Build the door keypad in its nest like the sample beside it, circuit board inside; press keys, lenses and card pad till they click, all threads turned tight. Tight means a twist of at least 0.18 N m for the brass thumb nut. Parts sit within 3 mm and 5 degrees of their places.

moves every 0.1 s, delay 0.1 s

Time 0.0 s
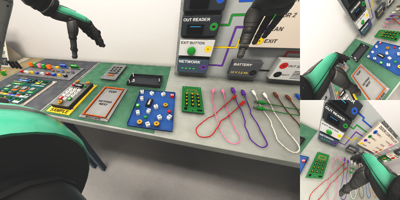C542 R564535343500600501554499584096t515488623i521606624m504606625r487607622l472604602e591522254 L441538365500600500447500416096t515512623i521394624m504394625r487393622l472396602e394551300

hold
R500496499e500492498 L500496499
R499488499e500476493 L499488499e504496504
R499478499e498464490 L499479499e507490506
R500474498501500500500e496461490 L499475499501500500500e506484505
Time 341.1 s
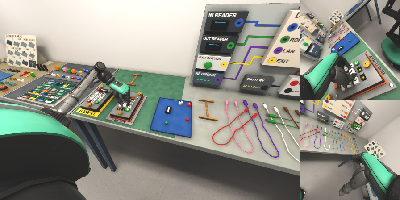C539 R619536232500600500579500561096t515488623i521606624m504606625r487607622l472604602e599540150 L460614380506600496404507527005t517467623i515438625m506455563r490457556l478458551e419576312

L500499499500501501500
L501495498502500504500t500501500i500494501
L501493499504500506500t498502501i500499500m500502511r501503510l501503509
L501494499503500505500t498496499i500507498m500502510r501502509l501503508
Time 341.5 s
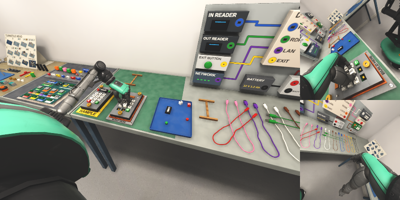C539 R619536232500600500579500561096t515488623i521606624m504606625r487607622l472604602e599540149 L460613380504600497404504527008t518468623i516435625m506455563r490457556l478458551e418576311

L500497500t499490497i501514496m500501505r500501504l501501504
Lt499500501i499500501m500500504r500500503l500500502
L499500500t499501502i499498502
L500501500t499503502i499498502l500500502
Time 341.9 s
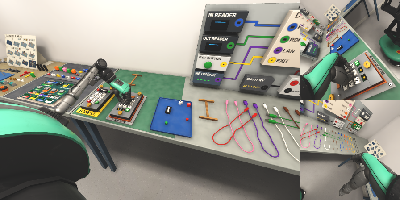C539 R619536232500600500579500561096t515488623i521606624m504606625r487607622l472604602e599540150 L460612380499600500404499527000t516462622i516443623m506457571r490459563l479461557e417575311

L500502500t500497500i501504500
L500503500t500495500i501505500
L500504500t500495500i501505500
L500505500t500496500i500504500
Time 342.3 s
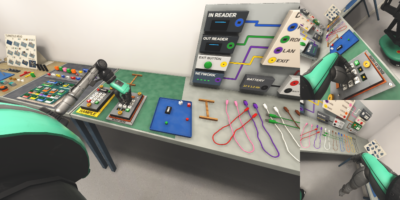C539 R619536232500600500579500561096t515488623i521606624m504606625r487607622l472604602e599540150 L460612380499600500404499527000t515464624i516441625m506457575r490460566l479461559e417575311

L500505500t500496500i500505500
Lt500499499i500502499
L500504500t500494497i501507497m500500498r500500499l500500499
Lt501488495i502511495m500500497r500500497l501500497
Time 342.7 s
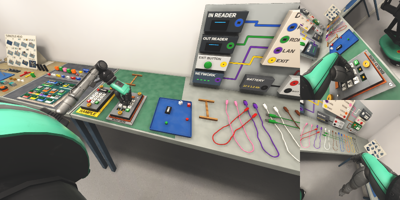C539 R619536232500600500579500561096t515488623i521606624m504606625r487607622l472604602e599540150 L460614380500600500404500527000t515460625i516445626m506457575r490460566l479461559e417575311

Lt501486495i502514495m500500497
Li502513495m500500498
L499500500t501493497i501507497
L499497500t500505499i500495499m500500502r500500502l500500502
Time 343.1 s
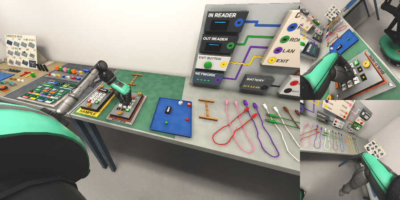C539 R619536232500600500579500561096t515488623i521606624m504606625r487607622l472604602e599540150 L460614380500600500404500527000t515461624i516445625m506457571r490460563l479461557e417576311

L499493500t500513500i499488500
L501488500500499500500t500515501i499486501
L509483500500496500500t500511501i499490501m500500501r500500501l500500502
L520481500500492499500t500504500l500500501
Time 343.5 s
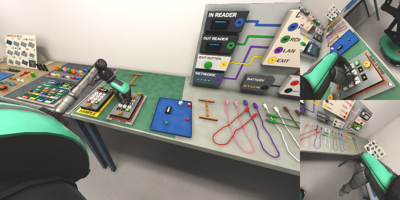C539 R619536232500600500579500561096t515488623i521606624m504606625r487607622l472604602e599540149 L460611380500600500404500526010t515471624i516435625m506457573r490460565l479461558e417575311

L539488502500484499500
L554498504500477499500
L562503504501474499500
L564503504501474498500
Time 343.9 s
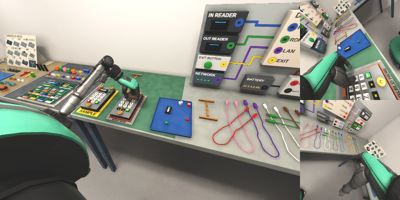C539 R619536232500600500579500561096t515488623i521606624m504606625r487607622l472604602e599540150 L475607381500600500400500505015t515475624i515432625m506457574r491460566l479461559e421578311

L564503503501473498500
L563503503501473498500
L564503504501473498500
L564504504501473498500
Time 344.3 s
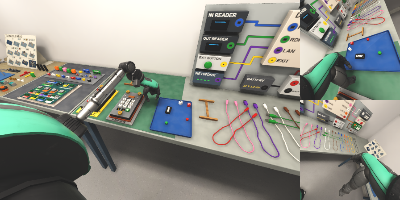C539 R619536232500600500579500561096t515488623i521606624m504606625r487607622l472604602e599540150 L502608383501600501406502467015t515475624i515432625m506457574r491460566l479461559e431584312

L564504504502473499500
L564504504502473499500
L563503504501473499500
L560503504501474499500
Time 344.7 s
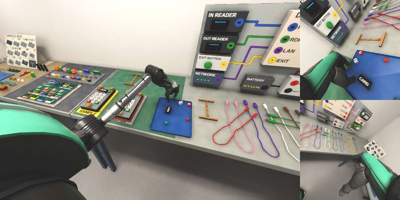C539 R619536232500600500579500561096t515488623i521606624m504606625r487607622l472604602e599540150 L528610384502600502426503433015t515475624i515432625m506457574r491460566l479461559e449587313

L550505504502478499500
L538508503502484499500
L521510501501491499500
L508510500501496500500
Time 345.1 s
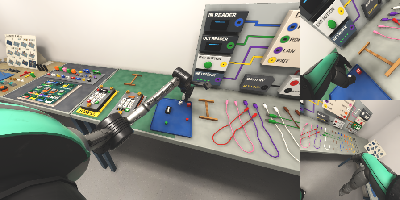C539 R619536232500600500579500561096t515488623i521606624m504606625r487607622l472604602e599540150 L550612386503600504450505414015t515475624i515432625m506457574r491460566l479461559e469585313

L501508500
L500505500500500500500
hold
L500501500
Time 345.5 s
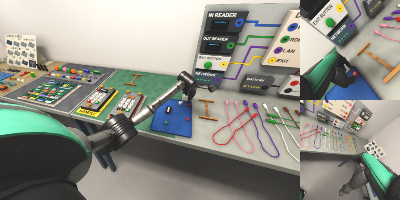C539 R619536232500600500579500561096t515488623i521606624m504606625r487607622l472604602e599540150 L552615386503600505453505412015t515475624i515432625m506457574r491460566l479461559e472585312

hold
hold
hold
L499506500
L499511500500501500500
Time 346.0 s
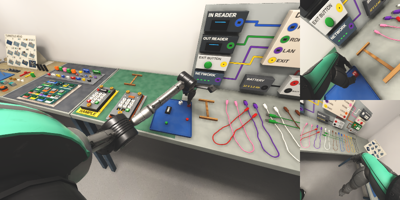C539 R619536232500600500579500561096t515488623i521606624m504606625r487607622l472604602e599540150 L552616386503600505453505412015t515475624i515432625m506457574r491460566l479461559e472585312

L500514500
L500512500t500498500i500503500
L500508500t500493500i500509500
L500502500t500496500i500505500
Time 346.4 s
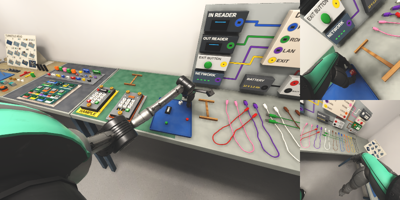C539 R619536232500600500579500561096t515488623i521606624m504606625r487607622l472604602e599540149 L552621386503600504452505412014t515474624i515433626m506457574r491460566l479461559e472586311

Lt500495499i500506498m500500499r500500499l500500499
Lt501490498i502510497m500500497r500500497l500500497
Lt501486496i502513495
L500498500t501486496i502512496m500500497r500500497
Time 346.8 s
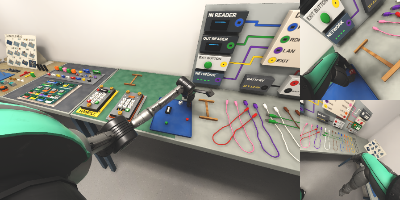C539 R619536232500600500579500561096t515488623i521606624m504606625r487607622l472604602e599540150 L552621386503600505452505412006t515469624i516439625m506457572r491460564l479461558e472586311

L500487500m500500497r500500497l501499498
L497473500500499500500m500500497l501499498
L485464498501494500500m500500497r500500497l501499498
L472464496502488500500m500500497r499500497l500500498
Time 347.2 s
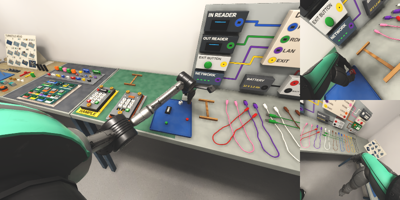C539 R619536232500600500579500561096t515488623i521606624m504606625r487607622l472604602e599540149 L551614386503600505453506412005t515468624i516440624m507456569r491460561l479460555e471585312

L456477494502481499500
L444491493503476499500m500500497r500499498l500500498
L438500493503474499500
L438501493503473499500
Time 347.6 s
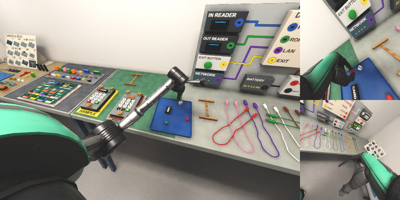C539 R619536232500600500579500561096t515488623i521606624m504606625r487607622l472604602e599540150 L535606384503600509476510403005t515468624i516440624m507456566r490460558l479460553e462590310

L438501493503472500500t503487497m500499498r499499499l500499499
L438500493503472500500
L438500494503473500500
L438501494503473500500t502487496r500499499l500499499
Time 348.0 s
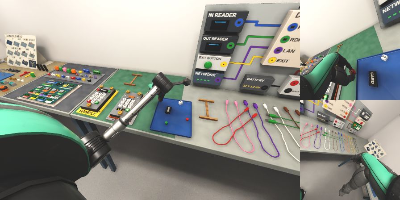C539 R619536232500600500579500561096t515488623i521606624m504606625r487607622l472604602e599540150 L505606381499599516520516403006t515468624i516440624m507455563r490459557l478459552e449596303

L438501493503473500500e476504487
L438500493503472499500e477503488
L438500494503472499500
L439501494503473500500
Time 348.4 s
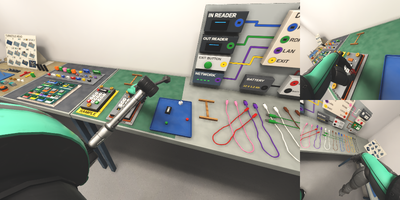C539 R619536232500600500579500561096t515488623i521606624m504606625r487607622l472604602e599540150 L479605378494598519556519419006t515468624i516440624m507455563r490458556l478458551e439598297

L443500495503475500500
L449501495503477500500
L463503496502483500500
L476506498501489501500
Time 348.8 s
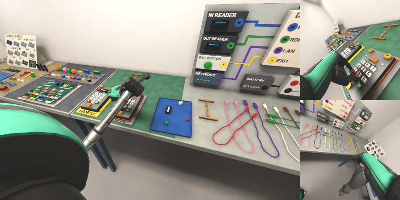C539 R619536232500600500579500561096t515488623i521606624m504606625r487607622l472604602e599540150 L457606375489597521580521444006t515468624i516440624m507455563r490458556l478458551e433600292

L488509499500494501500
L495511499
L499510500
L500508500
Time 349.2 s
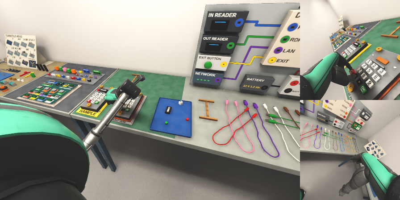C539 R619536232500600500579500561096t515488623i521606624m504606625r487607622l472604602e599540149 L452609375487597520583522450006t515468624i516440624m507455563r490458556l478458551e431600289

L500506500
Li502511497r500499500
L500502500
L500501500
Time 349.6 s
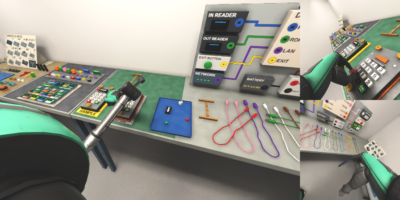C539 R619536232500600500579500561096t515488623i521606624m504606625r487607622l472604602e599540150 L452611375486597520583522450006t515468624i516439625m507455563r490458556l478458551e432601288

hold
hold
L498501499499492496500e506500504
L497503499498486493500
L498504499498489494500
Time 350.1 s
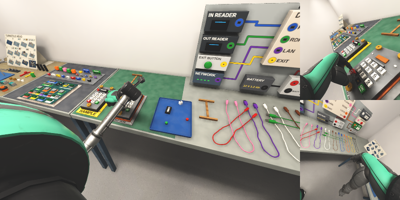C539 R619536232500600500579500561096t515488623i521606624m504606625r487607622l472604602e599540150 L452612375488597519586520453005t516467624i516439625m507455563r490457556l478458551e432601289

L499504500
L499504500
L500503500
L501502498
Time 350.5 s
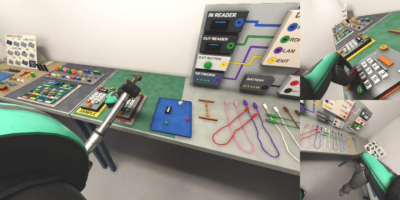C539 R619536232500600500579500561096t515488623i521606624m504606625r487607622l472604602e599540149 L451614374491598517591515461005t516467624i516439625m507455563r490457556l478458551e435602290

L502501497
L501501498499500500500
L500501500497500499500
L499501502493500496500
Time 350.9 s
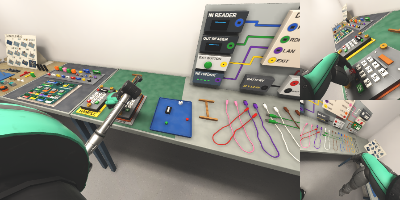C539 R619536232500600500579500561096t515488623i521606624m504606625r487607622l472604602e599540150 L452615374491598516591515461005t516467624i516439625m507455563r490457556l478458551e435602289

L498501504490500495500t502491497i501509497
L497500505491500495500t500497499i500503499
L498500504494500497500t500501500i500499500e511500506
L499499502497500498500t500501500i500499500e511502502
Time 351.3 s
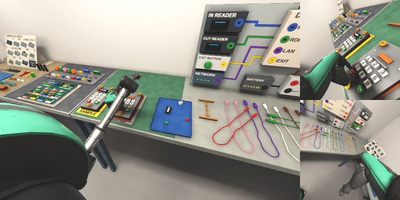C539 R619536232500600500579500561096t515488623i521606624m504606625r487607622l472604602e599540150 L451615375497600505592504460006t516468624i516438625m507455563r490457556l478458551e438601293

L500498500t500502500i500498500e507501500
L499496500t500502500i500498500e506501499
L499495500t500499500i499502500m499501511r500503510l501503509e509501499
L500493501499500500500t500493499i500508498m500501510r500502509l501503508e515502500
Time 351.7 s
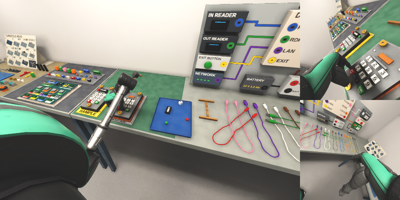C539 R619536232500600500579500561096t515488623i521606624m504606625r487607622l472604602e599540150 L451615375499600502592502460009t515470624i516436625m507455563r490457556l478458551e441601293

L501492501499500499500t501487497i501513496m500500505r500501504l501501504e519502501
L501495501499500499500t500498500i500503500m500500504r500500503l500500502e517502500
L501499500t500500501i500499502e512502499
Lt499503502m500500503e508502498
